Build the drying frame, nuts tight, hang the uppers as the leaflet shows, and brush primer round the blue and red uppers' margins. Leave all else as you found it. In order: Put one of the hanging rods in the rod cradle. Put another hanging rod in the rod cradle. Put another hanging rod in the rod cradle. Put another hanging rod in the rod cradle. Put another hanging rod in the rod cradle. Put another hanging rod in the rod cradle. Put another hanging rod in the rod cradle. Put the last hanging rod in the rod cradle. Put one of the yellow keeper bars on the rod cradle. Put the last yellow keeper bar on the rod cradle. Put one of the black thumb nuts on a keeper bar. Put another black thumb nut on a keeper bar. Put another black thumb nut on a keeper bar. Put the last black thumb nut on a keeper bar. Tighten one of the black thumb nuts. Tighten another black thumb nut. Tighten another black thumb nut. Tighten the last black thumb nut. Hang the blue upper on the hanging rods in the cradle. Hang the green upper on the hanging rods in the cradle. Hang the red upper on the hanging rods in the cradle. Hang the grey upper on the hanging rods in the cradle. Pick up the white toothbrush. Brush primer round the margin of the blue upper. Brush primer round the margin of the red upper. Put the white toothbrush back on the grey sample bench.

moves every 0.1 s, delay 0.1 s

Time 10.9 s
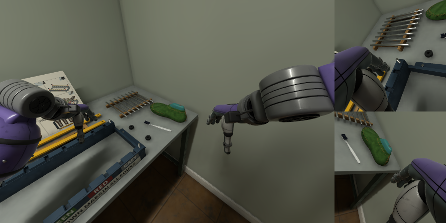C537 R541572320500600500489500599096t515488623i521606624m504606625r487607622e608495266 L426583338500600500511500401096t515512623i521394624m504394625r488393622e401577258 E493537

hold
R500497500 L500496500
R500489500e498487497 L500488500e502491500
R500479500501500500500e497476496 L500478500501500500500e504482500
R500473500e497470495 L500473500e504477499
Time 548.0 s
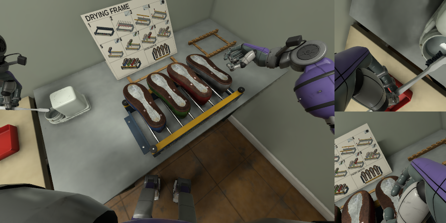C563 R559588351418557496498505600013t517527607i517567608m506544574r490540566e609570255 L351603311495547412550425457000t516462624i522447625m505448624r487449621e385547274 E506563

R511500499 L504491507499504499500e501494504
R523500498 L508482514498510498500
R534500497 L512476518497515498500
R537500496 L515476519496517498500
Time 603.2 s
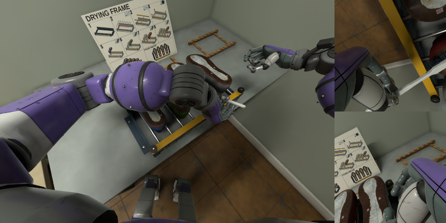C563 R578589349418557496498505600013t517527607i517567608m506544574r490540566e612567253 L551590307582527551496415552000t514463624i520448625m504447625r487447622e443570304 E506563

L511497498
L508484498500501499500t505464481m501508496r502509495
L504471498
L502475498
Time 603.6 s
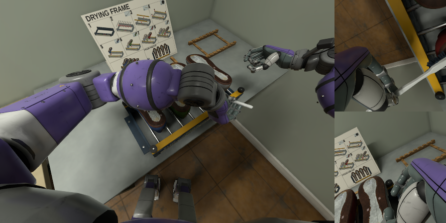C563 R578589349418557496498505600013t517527607i517567608m506544574r490540566e611567253 L555587306582527550496415552000t515462624i520448625m503448625r487449622e447569305 E506563

L499487502r501504498
L490493518500496500500
L481495534500493500500
L477499541500492500500
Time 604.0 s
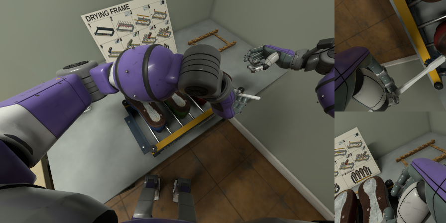C563 R578589349418557496498505600013t517527607i517567608m506544574r490540566e611567254 L553579308581527551495415552000t516462624i520447625m504449625r488450620e447565307 E506563

L475502543500491500500
L476505541500491500500
L477505542500491500500
L477505542500491500500e483500497
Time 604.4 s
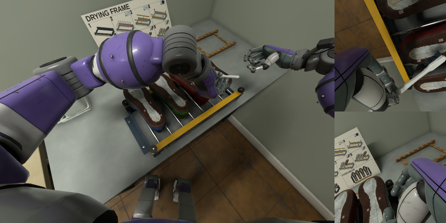C563 R578589349418557496498505600013t517527607i517567608m506544574r490540566e612567253 L543580326574527561489415551000t516462624i520447625m504449625r488450620e437562307 E506563

L476504541501492500500e486500497
L476505542501492501500
L476504542500491500500
L477505542500491500500r500503498
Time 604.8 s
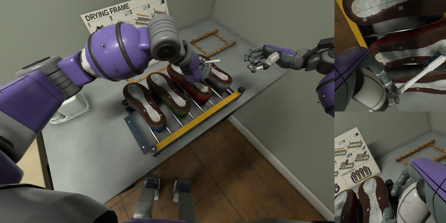C563 R578588349418557496499505600013t517527607i517567608m506544574r490540566e612567253 L533581345566527570483415549000t516462624i520447625m504449625r488450620e430561306 E506563

L477505541500491500500
L480508536500492500500
L485512526500494500500
L495517511
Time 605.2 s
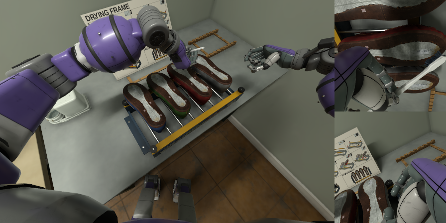C563 R578588349418557496499505600013t517527607i517567608m506544574r490540566e612567253 L523584362557527578476415547000t516462624i520447625m504448625r488450620e427560305 E506563

L504520497
L510520488
L511516489t503465481r500502499
L511511496
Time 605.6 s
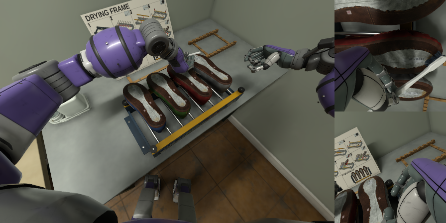C563 R578588349418557496498505600013t517527607i517567608m506544574r490540566e612567253 L523592363555527579475415546000t516462624i520447625m504448625r488450620e428563304 E506563

L512507503
L515502504m501508495r501506497
L517499501500501500500
L517497495500503500500
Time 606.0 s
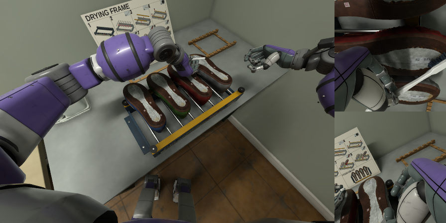C563 R578588349418557496498505600013t517527607i517567608m506544574r490540566e612567253 L528595363555527579475415546000t514462624i520448625m504447625r487446622e433565304 E506563

L516494492500503500500
L510482493500502499500
L505471496
L501477499
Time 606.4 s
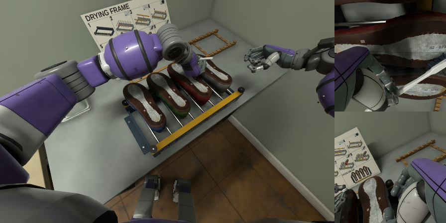C563 R578588349418557496498505600013t517527607i517567608m506544574r490540566e612567253 L535591361557527577477415547000t515462624i520448625m504447625r487448621e437564306 E506563

hold
hold
hold
L509494481500505500500
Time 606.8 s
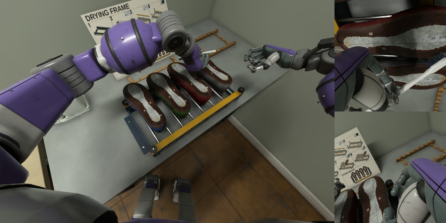C563 R578588349418557496498505600013t517527607i517567608m506544574r490540566e612567253 L535585360558527577477415547000t515462624i520448625m504448624r487448621e437561308 E506563

L517489463500510500500
L520490457500512500500
L520495457500512501500
L517500464500510500500
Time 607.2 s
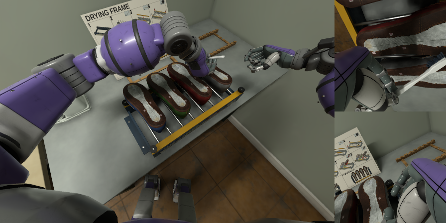C563 R578588349418557496498505600013t517527607i517567608m506544574r490540566e612567253 L541582347566527570482415549000t515462624i520448625m504448624r487448621e438561308 E506563

L515505470500508500500
L511514478499505500500
L508519485
L507520487
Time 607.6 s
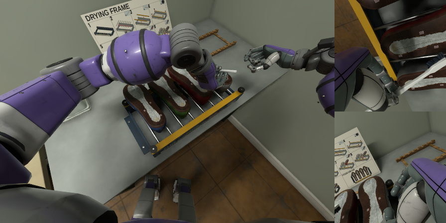C563 R578588349418557496498505600013t517527607i517567608m506544574r490540566e612567253 L548585334574527562489415551000t515462624i520448625m504448624r487448621e441564307 E506563

L508516486
L509509485500502500500
L509504483500503500500
L509500481500504500500
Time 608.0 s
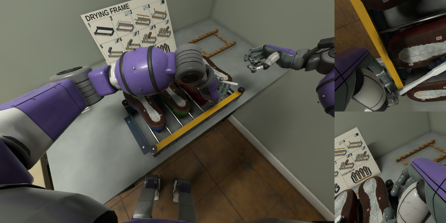C563 R578588349418557496498505600013t517527607i517567608m506544574r490540566e612567253 L551591328575527561489415551000t514462624i520448625m504447625r487447621e443568305 E506563

L510498478500505500500
L510497477499505500500
L509497477499505500500
L506498480499504500500
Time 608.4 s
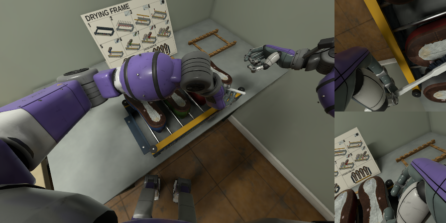C563 R578588349418557496498505600013t517527607i517567608m506544574r490540566e612567253 L555591319578527556493415552000t514462624i520448625m504447625r487446621e447569305 E506563

L503498484500503499500
L500499486500503499500
L499499486499503500500
L498500487
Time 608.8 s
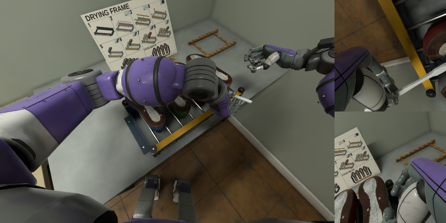C563 R578588349418557496498505600013t517527607i517567608m506544574r490540566e612567253 L557590311582527551495415552000t514462624i520448625m504447625r487446621e448569305 E506563

L497497488500501500500
L498484491t506465481i499521489e503497501
L500471495e508490506
L502474498
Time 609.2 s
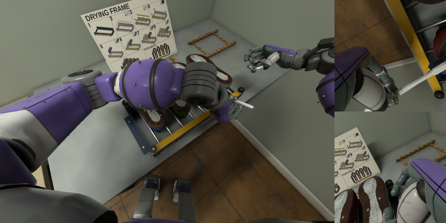C563 R578588349418557496498505600013t517527607i517567608m506544574r490540566e612567253 L556587306582527550497415552000t514462624i520448625m504447625r487448621e448569305 E506563

L499486501i499523488m501508497
L488492511499499500500
L476495520500498500500
L474502521500497499500
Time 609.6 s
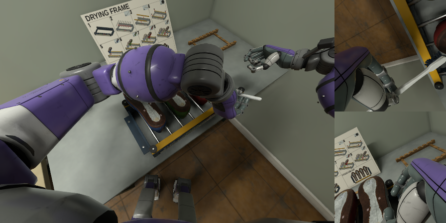C563 R578589349418557496498505600013t517527607i517567608m506544574r490540566e611567253 L554579307582528550496415553000t516462624i520447625m505448625r487449620e448566307 E506563

L480510516
L492516504500499500500
L502521494
L506520487
